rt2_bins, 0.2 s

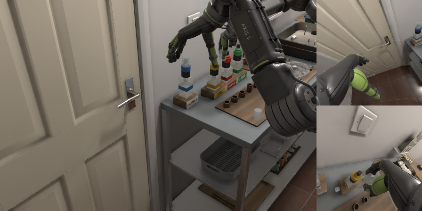R 572 -195 222, 11 -3 -99, 46 -89 7, 26, tips 15 27 124, 24 68 125, 5 68 125, -10 43 56, -22 42 51. L 462 339 442, 0 0 -100, -100 0 0, 96, tips 15 12 123, 21 -106 124, 4 -106 125, -13 -107 122, -28 -104 102. Base. Camera 117 1093 831, 45 -71 -54, -86 -51 -4

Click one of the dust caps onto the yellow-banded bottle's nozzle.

0 140 125 128 127 125 128 225 128 128 128 128 128 128 128 128 128 128 128 128 128 128 128 128 128 128 128 128 128 0 128 128 128 128 128 128 128 128 128 128 128 128 128 128 128 128 128 128
